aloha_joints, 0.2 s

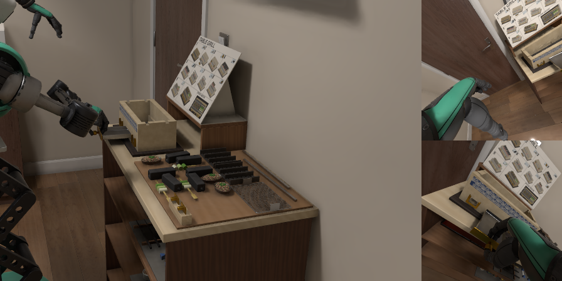R joints 62 -1 -86 91 10 -102 95, 443 129 869, 17 -4 -99, 97 -20 17, 23, tips 15 29 124, 24 67 125, 7 67 125, -10 43 56, -22 42 50. L joints 78 110 -45 108 104 -78 3, 364 498 1188, 0 0 -100, -100 0 0, 96, tips 15 12 123, 21 -106 124, 4 -106 125, -13 -107 122, -28 -104 102. Torso joints 273. Base. Camera -166 -1660 1525, 51 79 -34, 85 -52 5
[1.366, 1.925, -0.786, 1.883, 1.810, -1.369, 0.056, 1.00, 0.015, 0.012, 0.123, 0.021, -0.106, 0.124, 0.004, -0.106, 0.125, -0.013, -0.107, 0.122, -0.028, -0.104, 0.102, 1.085, -0.020, -1.508, 1.591, 0.175, -1.773, 1.652, 0.24, 0.015, 0.029, 0.124, 0.024, 0.067, 0.125, 0.007, 0.067, 0.125, -0.010, 0.043, 0.056, -0.022, 0.042, 0.050, 0.273, 0.000, 0.000, 0.000]

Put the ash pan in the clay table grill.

[1.366, 1.925, -0.786, 1.883, 1.810, -1.369, 0.057, 1.00, 0.015, 0.012, 0.123, 0.021, -0.106, 0.124, 0.004, -0.106, 0.125, -0.013, -0.107, 0.122, -0.028, -0.104, 0.102, 1.095, 0.013, -1.502, 1.598, 0.177, -1.727, 1.626, 0.09, 0.017, 0.045, 0.119, 0.022, 0.059, 0.122, 0.006, 0.059, 0.122, -0.011, 0.042, 0.056, -0.022, 0.042, 0.050, 0.273, 0.000, 0.000, 0.000]
